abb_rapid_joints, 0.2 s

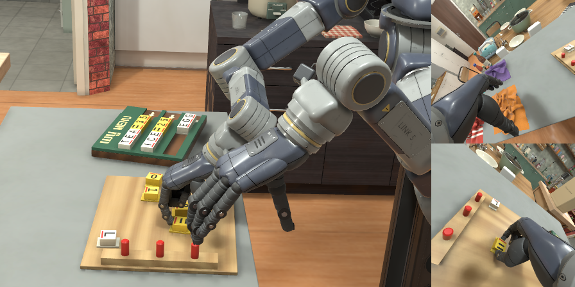R joints -25 59 -71 63 17 -95 95, 461 166 29, 1 -1 -100, 97 -25 1, 12, tips 15 28 124, 15 66 125, 6 44 72, -10 40 64, -21 40 58. L joints 81 68 -39 81 66 -97 -19, 428 549 248, 0 0 -100, -100 0 0, 96, tips 15 12 123, 21 -106 124, 4 -106 125, -13 -107 122, -28 -104 102. Torso joints 598. Base. Camera 596 1319 716, -15 -90 -41, -99 14 5
T_ROB_R: MoveAbsJ [-24.7,59.4,-71.3,63.1,17.0,-94.8,94.7], vmax, fine, tool0;
T_ROB_R: g_MoveTo 11.8;
T_ROB_R: Set_thumb [15.3,28.4,124.2];
T_ROB_R: Set_index [15.4,66.4,125.0];
T_ROB_R: Set_middle [6.2,43.8,72.2];
T_ROB_R: Set_ring [-10.1,40.3,63.9];
T_ROB_R: Set_little [-21.1,39.6,58.0];
T_ROB_L: MoveAbsJ [81.2,67.9,-38.9,81.4,65.7,-96.6,-19.3], vmax, fine, tool0;
T_ROB_L: g_MoveTo 96.0;
T_ROB_L: Set_thumb [15.1,12.0,123.1];
T_ROB_L: Set_index [21.1,-105.7,124.2];
T_ROB_L: Set_middle [4.0,-106.2,125.3];
T_ROB_L: Set_ring [-12.5,-106.9,121.5];
T_ROB_L: Set_little [-28.1,-104.4,102.2];
Set_torso [597.7];
Set_base [0.0,0.0,0.0];

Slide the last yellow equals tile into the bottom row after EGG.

T_ROB_R: MoveAbsJ [-24.7,59.6,-71.1,63.3,17.1,-95.2,94.6], vmax, fine, tool0;
T_ROB_R: g_MoveTo 0.0;
T_ROB_R: Set_thumb [16.2,41.8,120.4];
T_ROB_R: Set_index [17.3,52.5,121.1];
T_ROB_R: Set_middle [6.2,43.8,69.3];
T_ROB_R: Set_ring [-10.1,40.3,60.9];
T_ROB_R: Set_little [-20.6,39.9,56.4];
Set_base [-0.1,-0.1,0.0];
